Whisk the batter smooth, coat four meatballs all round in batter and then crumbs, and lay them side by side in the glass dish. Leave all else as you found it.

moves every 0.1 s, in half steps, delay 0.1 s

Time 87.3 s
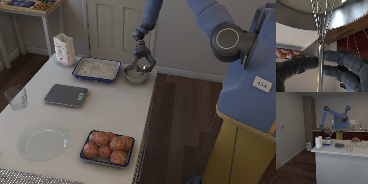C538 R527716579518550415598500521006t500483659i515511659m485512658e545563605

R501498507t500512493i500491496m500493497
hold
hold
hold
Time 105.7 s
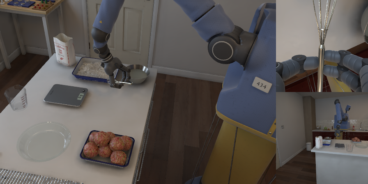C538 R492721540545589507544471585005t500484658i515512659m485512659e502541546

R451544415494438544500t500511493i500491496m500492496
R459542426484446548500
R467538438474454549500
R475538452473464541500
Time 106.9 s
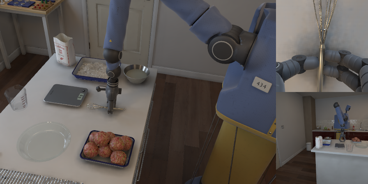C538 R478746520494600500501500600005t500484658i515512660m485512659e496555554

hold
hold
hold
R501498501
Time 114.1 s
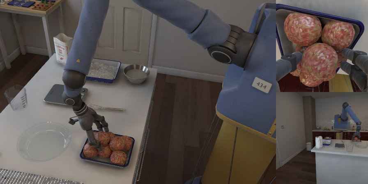C538 R472728452544590497506500600072t500452677i515547678m485546678e478560512

Rt500512500i500488500m500488500
Rt500508500i500493500m500494500
Rt500504499i500497499
Rt500505499i500496499m500496499
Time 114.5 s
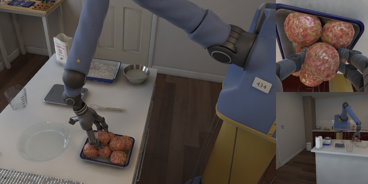C538 R472728452544590497506500600060t500458677i515541678m485539678e478560512

hold
R503488500t500506499
R503476500
R504458502
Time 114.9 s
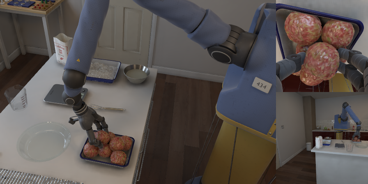C538 R472726452544590497507500600058t500459677i515540678m485538678e479558513

R505442506499502501500
R508434520500504506500
R509440539501508507500
R508456561501512510500e538454541
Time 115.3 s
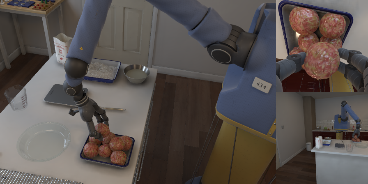C538 R473714456540591496510500600058t500459677i515540678m485538678e486549521

R507472578504516513500e541458547
R507484589505518517500e543466561
R509494601504520519500e546472564
R512498609505522520500
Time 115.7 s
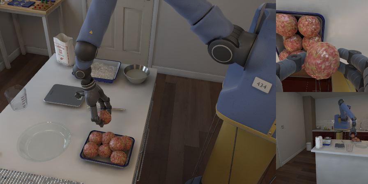C538 R473711475529595493523501597057t500459677i515540678m485538678e497540535

R514498612508524520500
R516498614509524522500
R520500615511524520500
R521500614511524520500e543472528
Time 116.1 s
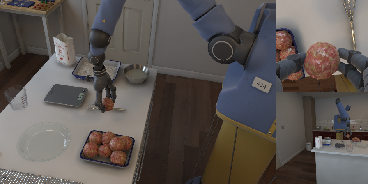C538 R476712499513599494540501591057t500459677i515540678m485538678e509532546

R524502614512524522500e539474521
R526500613513526520500i500496500
R530502611515526519500
R534500610515524519500
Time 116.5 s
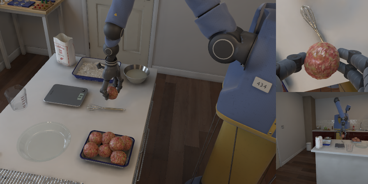C538 R480713524497600501557500582057t500459677i515539678m485538678e518526552

R539502609515524519500
R541502609516526518500
R544502606518526516500
R547502606519524515500e501504504
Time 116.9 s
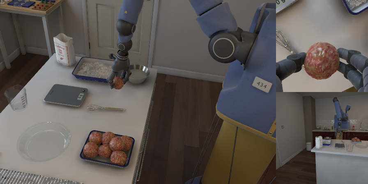C538 R488714547486598513571501570057t500459677i515539678m485538678e524524556

R550504604519524515500e493508504
R551504602519526515500
R553504601519526512500
R556504601521524511500
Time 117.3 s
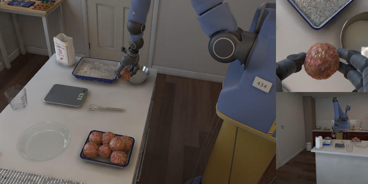C538 R498716570480593529583501556057t500459677i515539678m485538678e524525557

R557504600521524511500
R555504591521524511500e459532491
R548502581518520508500e451534483
R539502562515516505500
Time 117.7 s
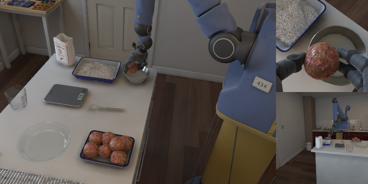C538 R509717590479587545591501541057t500459677i515539678m485538678e518530557

R527500543511512503500
R518500522507506502500
R508496509
hold
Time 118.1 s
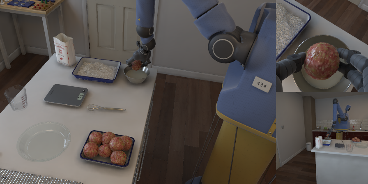C538 R513717597480584550593500536057t500459677i515539678m485538678e515533556

hold
hold
hold
hold
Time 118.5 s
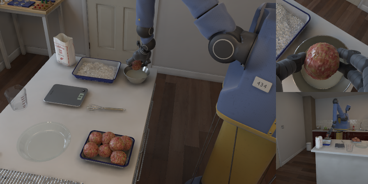C538 R513717597480584551593500536057t500459677i515539678m485538678e515533556

R501498499
hold
hold
hold
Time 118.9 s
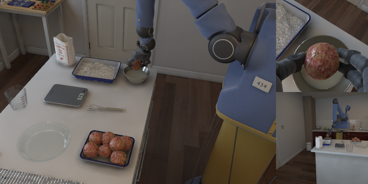C538 R513717597480584551593500536057t500459677i515539678m485538678e515533556

R501506501506502503500
R498518507513502505500
R497534511521500508500
R494544514526500511500
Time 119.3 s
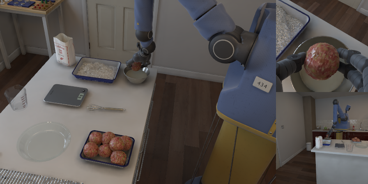C538 R512721599478579558593500536057t500459677i515539678m485538678e506542556

R494554511525500509500
R496556507521500508500
R503548503
R504534502506500503500
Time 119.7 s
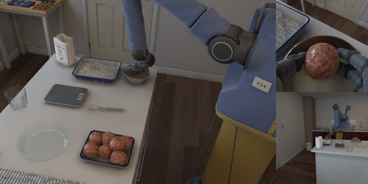C538 R510733601474569567593500536057t500459677i515539678m485538678e491567557

R506514500497500500500
R506500500487500495500
R503488500478500491500t500504499
R501484499469500488500
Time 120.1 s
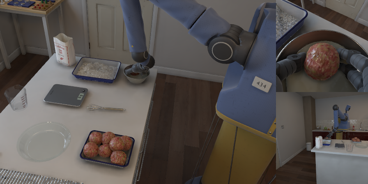C538 R511735601477575562593499536056t500460676i515539678m485538678e494562557

R500482500465500489500
R499486501459500486500
R499490501450498481500m500496500e566432524
R500490500443498480500
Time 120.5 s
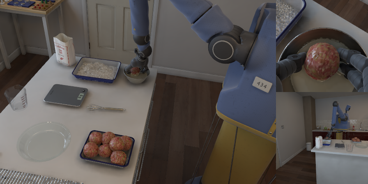C538 R511734600486591539594499535056t500460676i515539678m485538678e506545559

R500490500440498479500
R501492501441498478500
R501496501441500478500
R501498501443500480500
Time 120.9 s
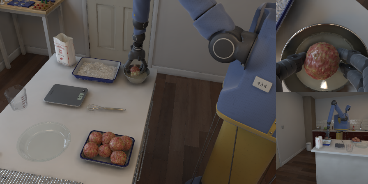C538 R511733599501600498593500536056t500460676i515539678m485538678e514541566

R503498500455498484500
R503498500471498489500
R503496497486500494500
R504496496494500497500
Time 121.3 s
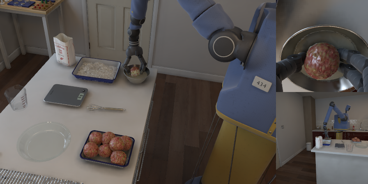C538 R511734599510596475593500536056t500460676i515539678m485537678e516547573

R502496496
hold
hold
hold
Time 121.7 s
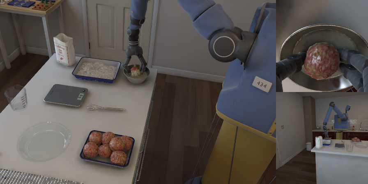C538 R512734599510596474593500536056t500460676i515539678m485537678e516547573

hold
hold
hold
Rt500503500m500498499
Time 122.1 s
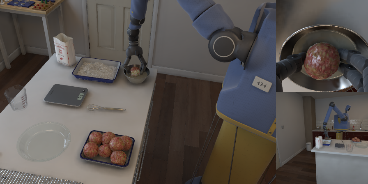C538 R512734599510596474593500536056t500460676i515539678m485537678e516547573

R500494497t500498500i500502499m500503499
Rt500492501i500508500m500509500
Rt500490500i500510500m500511500
Rt500491500i500509500m500509500
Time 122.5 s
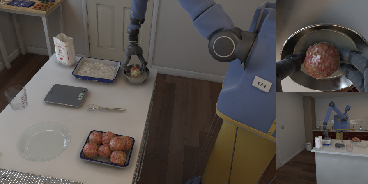C538 R511733599510596474593500536068t500454677i515545678m485544678e516547573

R503496497t500495500i500505500m500505500
Rt500498500i500501500
R500494497501500501500
R500488497507500504500
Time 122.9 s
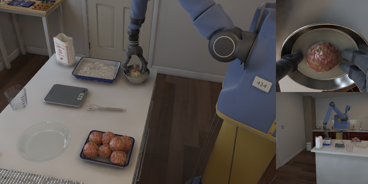C538 R512733599510596475593500536077t500450677i515549678m485549678e516547573

R502480496517502506500
R504480493534502513500
R503484489550500519500
R505490487556500522500
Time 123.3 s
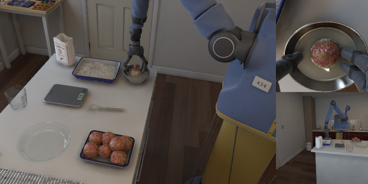C538 R512730598501600497593500536077t500449677i515549678m485549678e515538564

R505496490559500522500
R503506492553500519500
R504520493542500516500
R503526494529500511500
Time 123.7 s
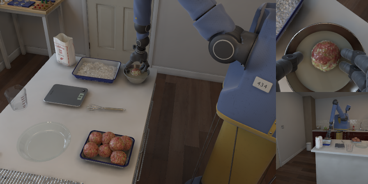C538 R512731598487594533593500536077t500449677i515549678m485549678e508541557

R503524497518500508500
R503518497510500505500
Rt500498500
hold
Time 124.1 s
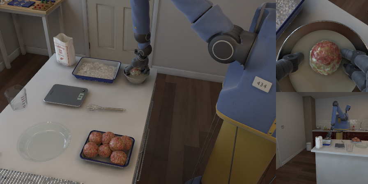C538 R512735597484590541593500536075t500452676i515549678m485549678e503547557

Rt500497500
Rt500496500
hold
hold
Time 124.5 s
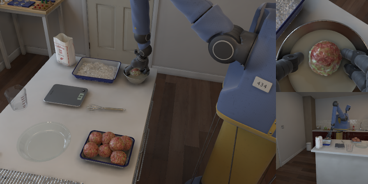C538 R512735597484590541593500536075t500451676i515549678m485549678e503547557

Rt500496501
Rt500499501i500498500m500498500
R501500501t500509501i500490500m500490500
R503502503t500512500i500488500m500488500
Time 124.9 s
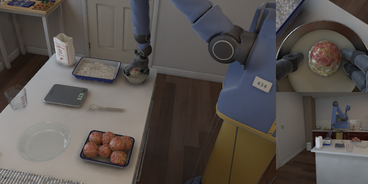C538 R512735597484590541593500536072t500452677i515547678m485547678e503547557

R504502504t500512500i500488500m500488500
Rt500502500i500499500m500499500
Rt500505498i500496499m500496499
Rt500506498i500496499m500496499
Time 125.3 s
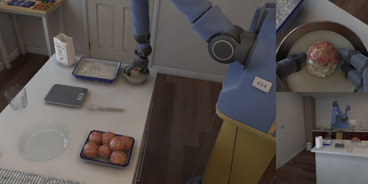C538 R512735598484590541593500536060t500458677i515541678m485541678e503548557

hold
hold
R501494499497500500500
R501490499493500498500
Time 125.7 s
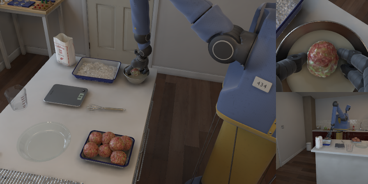C538 R512735598484590540593500536057t500460676i515540678m485539678e503547557

R501484499483500494500
R501482499471500489500e536466513
R503484497457500483500e542470524
R503488497446500480500
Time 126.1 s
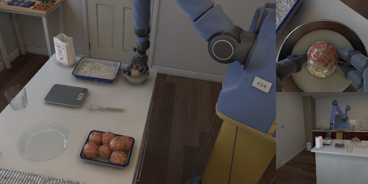C538 R512733597492597522593500536056t500460676i515540678m485539678e510541559

R500492497441500478500
R500498497439500478500
R499500496439498478500e498560557
R502500496443498480500
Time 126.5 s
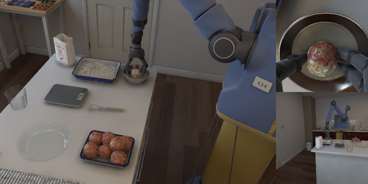C538 R512733595508597479593500536056t500461676i515540678m485539678e514545569

R503500494448500480500
R503500494454500483500
R503500494461498484500
R503502494465498486500e506582557
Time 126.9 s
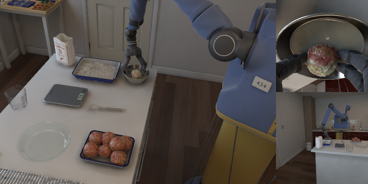C538 R513733593520583448593500536056t500461676i515540678m485538678e516559581

R502504493466500487500e505588555
R502506493471500489500
R503508494475500491500e519578556
R503504494480502494500e518564543
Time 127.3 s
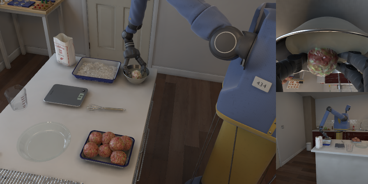C538 R513734592527568432593500536056t500461676i515540678m485538678e518573591

R502494496492500497500e515530525
R500482497504500502500
R501470499513500505500e505458485
R501464499518500508500e506442478
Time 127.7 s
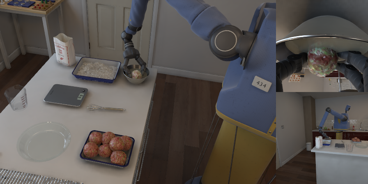C538 R513732592527568432593500536056t500461676i515540678m485538678e519570591

R501460501521500508500e507436472
R501458501526500511500e507424461
R501456501534500513500e517410454
R501450504538500514500e527404453
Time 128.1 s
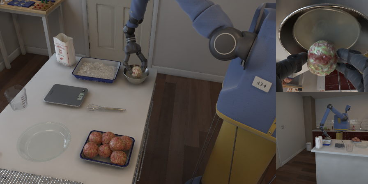C538 R513724594521582446593500536056t500461676i515540678m485538678e522551582

R503454503534500513500e512420445
R504462502528500510500e492446445
R500478500517500506500e487474463
R499490501508500503500
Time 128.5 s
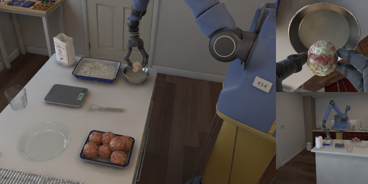C538 R513717595514592464593500536056t500461676i515539678m485538678e524537571

hold
hold
hold
R503494497
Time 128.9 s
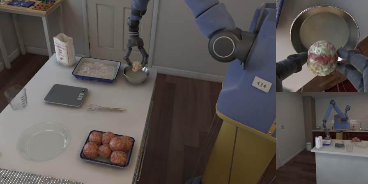C538 R513717595514593465593500536056t500461676i515539678m485538678e523536570

R502494496
R502494496
hold
R503496497
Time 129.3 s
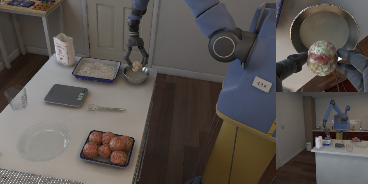C538 R513717595514593465593500536056t500461676i515539678m485538678e523536570

hold
hold
R501496499
R501496499501500501500
